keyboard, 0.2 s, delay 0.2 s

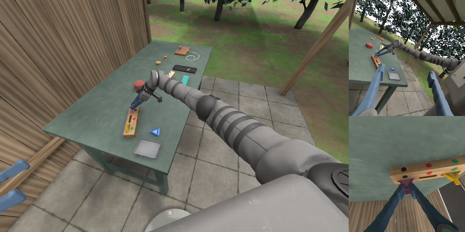R -255 557 591, -67 75 -3, 5 1 -100, 10. L -377 338 101, 68 7 73, 70 -36 -62, 124. Camera 625, 0 74 67, 100 0 0

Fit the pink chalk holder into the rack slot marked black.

R> x4
